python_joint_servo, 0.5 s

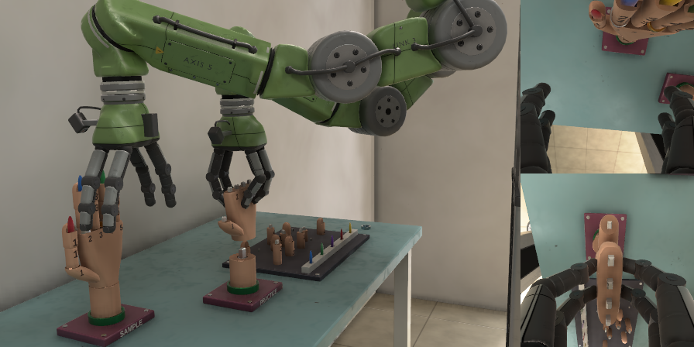R joints -48 9 30 79 104 165 154, 383 131 977, 0 -1 -100, 100 -3 0, 19, tips 19 -15 145, 18 20 146, -18 18 146, -18 -17 145. L joints 27 -24 88 45 126 140 -171, 437 382 1011, 0 0 -100, 0 -100 0, 126, tips 18 74 147, 18 -74 147, -18 -74 147, -18 74 147. Torso joints 806. Base. Camera -38 1029 1185, 39 -91 -16, -92 -39 -3
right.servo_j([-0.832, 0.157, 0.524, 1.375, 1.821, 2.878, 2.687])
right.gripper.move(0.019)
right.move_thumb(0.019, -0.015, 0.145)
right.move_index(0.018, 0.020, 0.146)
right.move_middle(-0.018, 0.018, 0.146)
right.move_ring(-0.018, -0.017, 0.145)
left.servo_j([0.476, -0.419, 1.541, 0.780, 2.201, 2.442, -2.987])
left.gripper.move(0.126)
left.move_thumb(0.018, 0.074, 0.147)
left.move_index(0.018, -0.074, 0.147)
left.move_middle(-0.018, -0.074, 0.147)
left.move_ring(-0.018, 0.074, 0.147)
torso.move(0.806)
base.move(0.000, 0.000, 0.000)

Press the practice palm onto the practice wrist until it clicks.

right.servo_j([-0.864, 0.234, 0.419, 1.406, 1.853, 2.845, 2.811])
right.gripper.move(0.005)
right.move_thumb(0.018, 0.025, 0.116)
right.move_index(0.018, -0.036, 0.099)
right.move_middle(-0.018, -0.037, 0.097)
right.move_ring(-0.018, 0.035, 0.102)
